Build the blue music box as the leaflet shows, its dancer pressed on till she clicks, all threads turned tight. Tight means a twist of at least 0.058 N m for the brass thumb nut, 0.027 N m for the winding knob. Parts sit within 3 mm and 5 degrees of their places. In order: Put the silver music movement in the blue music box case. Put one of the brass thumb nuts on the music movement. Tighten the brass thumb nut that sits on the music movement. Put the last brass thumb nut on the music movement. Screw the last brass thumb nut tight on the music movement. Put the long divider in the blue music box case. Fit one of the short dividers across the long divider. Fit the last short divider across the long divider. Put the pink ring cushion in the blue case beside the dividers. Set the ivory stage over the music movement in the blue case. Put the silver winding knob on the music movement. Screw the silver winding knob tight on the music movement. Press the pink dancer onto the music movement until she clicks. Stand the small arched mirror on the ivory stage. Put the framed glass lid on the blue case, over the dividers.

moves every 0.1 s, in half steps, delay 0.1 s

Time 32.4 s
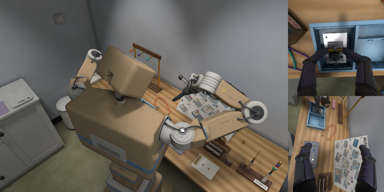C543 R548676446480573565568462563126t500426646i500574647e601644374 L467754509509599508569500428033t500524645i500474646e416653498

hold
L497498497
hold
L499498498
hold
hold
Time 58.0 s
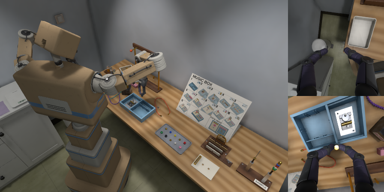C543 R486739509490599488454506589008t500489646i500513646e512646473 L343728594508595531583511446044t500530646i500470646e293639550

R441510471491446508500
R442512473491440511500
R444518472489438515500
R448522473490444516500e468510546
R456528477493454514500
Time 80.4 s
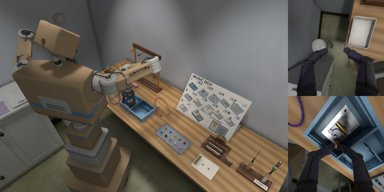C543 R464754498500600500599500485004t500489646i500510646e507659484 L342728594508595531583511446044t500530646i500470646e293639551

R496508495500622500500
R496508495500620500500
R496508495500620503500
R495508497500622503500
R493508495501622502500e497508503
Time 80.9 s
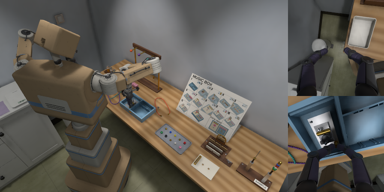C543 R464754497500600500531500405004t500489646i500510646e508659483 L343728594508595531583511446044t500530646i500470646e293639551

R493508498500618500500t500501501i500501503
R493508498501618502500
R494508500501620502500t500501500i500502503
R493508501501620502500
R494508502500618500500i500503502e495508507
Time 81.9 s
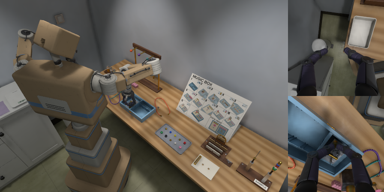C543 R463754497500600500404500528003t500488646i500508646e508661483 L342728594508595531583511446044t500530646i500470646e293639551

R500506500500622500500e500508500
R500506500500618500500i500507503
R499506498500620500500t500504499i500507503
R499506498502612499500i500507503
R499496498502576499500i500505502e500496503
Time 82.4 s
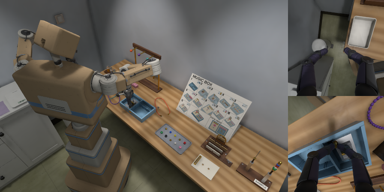C543 R463754497500600500481500598005t500489646i500512648e508662483 L342728594508595531583511446044t500530646i500470646e293639551

R504486499500526500500t500502499i500503501e501474502
R506486498500464500500t500499500e500470503
R502492496500412500500t500498501i500501500e497484503
R497494497500388500500i500497499e498494501
R497496497500382500500i500496498
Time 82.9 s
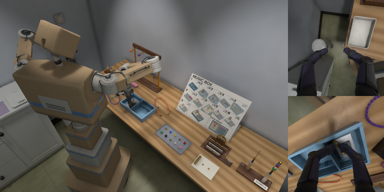C543 R463752497500600500461500592007t500491646i500514649e507658484 L343728594508595531583511446044t500530646i500470646e293639551

R499498498500382500500t500499500i500496498
R500498497500382500500e500496500 Le504502502
R500498497500382500500
R500498497500380500500
R499498498500380500500
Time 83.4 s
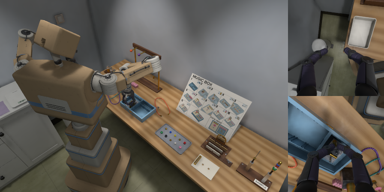C543 R463752497500600500400500507004t500489646i500510647e508657484 L343728594508595531583511446044t500530646i500470646e293638551

R499498498500382500500e497496503
R500498497502382499500
R502496499502382499500
R499496498500382500500e500494503
R499498498500382500500
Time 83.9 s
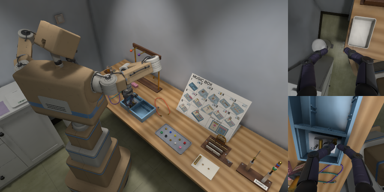C543 R463752497500600500448500415004t500489646i500510647e508657484 L343728594508595531583511446044t500530646i500470646e293639550

R499498498500380500500
R500498497500382500500
R500498497500382500500
R499498498500382500500
R499498498500380500500
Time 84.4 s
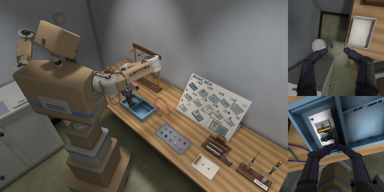C543 R463752497500600499552500415004t500489646i500510647e507657484 L343728594508595531583511446044t500530646i500470646e293639550

R499498498500382500500
R499498498501380502500e498496501 Le505502503
R499498498501382502500
R502498499500380500500
R500498497500380500500
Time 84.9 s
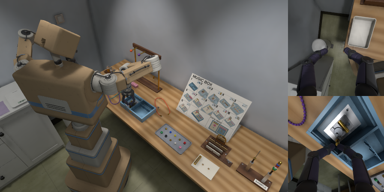C543 R463752497500600499600500508004t500489646i500510647e507656484 L343728594508595531583511446044t500530646i500470646e293639551

R499498498500382500500e498494504
R499498498500386500500
R499496498501428502500
R499496498501468502500
hold
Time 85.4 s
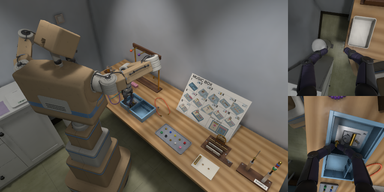C543 R463752497500600500557500582004t500489646i500510647e507656485 L343728594508595531583511446044t500530646i500470646e293639551

hold
R503506500
R506514500502502499500
R504514499502504499500
R502510496500514500500
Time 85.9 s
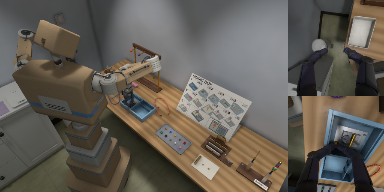C543 R464754498500600501557499582003t500489646i500509646e507657484 L343728594508595531583511446044t500530646i500470646e293639551

R502508496500554500500
R502508496500594500500t500501500
R500508494498614501500i500501502e497504503
R500508494498620501500
R500508494498620501500i500501502
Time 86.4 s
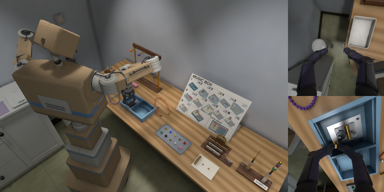C543 R464754498501600500596499527003t500489646i500510645e507658484 L342728594508595531583511446044t500530646i500470646e293639551

R498508494498622501500
R498508494500620500500
R498508494500622500500i500501503
R495508494498620501500i500501503e498510501
R495508494500618503500e502504499
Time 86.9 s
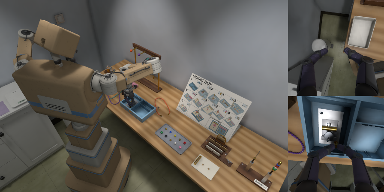C543 R465754498501600500568499427003t500489646i500510646e508659483 L343728594508595531583511446044t500530646i500470646e293639551

R493508495501622502500
R495508497500622500500
R493508498500620503500i500502503
R493508498501618502500t500501499
R494508500501620502500e497512500
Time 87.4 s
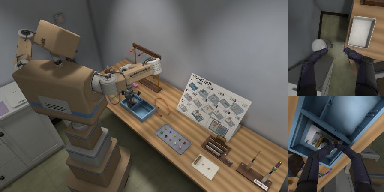C543 R465754497500600499465499406003t500489646i500509646e509660482 L343728594508595531583511446044t500530646i500470646e293639551

R496508501500618500500i500503503e498504504
R497508503500620500500i500504503
R497508503502620499500
R497508503503622500500t500502500i500505503
R498508501503618500500
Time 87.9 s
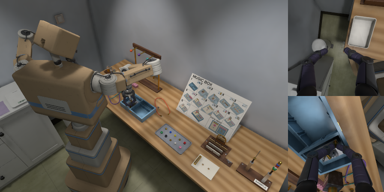C543 R464754497500600500401500488003t500489646i500508646e509661482 L342728594508595531583511446044t500530646i500470646e293639551

R500508503500618500500i500506503e500504503
R501508502500620500500
R500508500500622500500t500503499i500507503
R500508500500622500500
R502508499500622500500i500507503
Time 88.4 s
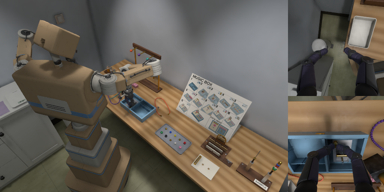C543 R464754498500600500444500583002t500489646i500508646e509662482 L342728594508595531583511446044t500530646i500470646e293639551

R502506499500612500500e497504503
R502496499500574500500i500508503
R506490498500520500500e497480503
R503490497500458500500t500499500e495474507
R500492497500408500500
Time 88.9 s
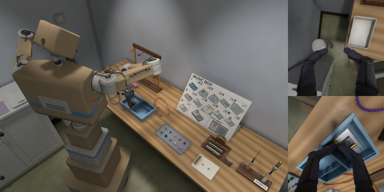C543 R464753498500600501499499600005t500491645i500513648e509661482 L343728594508595531583511446044t500530646i500470646e293639551

R497494497500384500500t500498501i500502501
R497496497500380500500i500497499
R497498497500382500500i500495498e500492503
R500498497500382500500i500495498
R500496500500382500500
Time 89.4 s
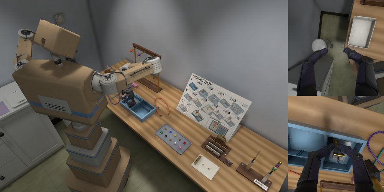C543 R464753498499600500412499548006t500489646i500512648e508658483 L343728594508595531583511446044t500530646i500470646e293639551

R500498497500382500500
R500498497502382499500
R500498497502380499500e495496504
R499498498500382500500
R499498498500380500500
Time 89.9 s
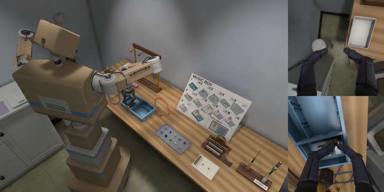C543 R464753497500600500417500444004t500489646i500510647e508658483 L343728594508595531583511446044t500530646i500470646e293639551

R499498498500382500500
R500498497500382500500e497494505 Le504502502
R500498497500382500500
R499496498500380500500
R499498498500382500500
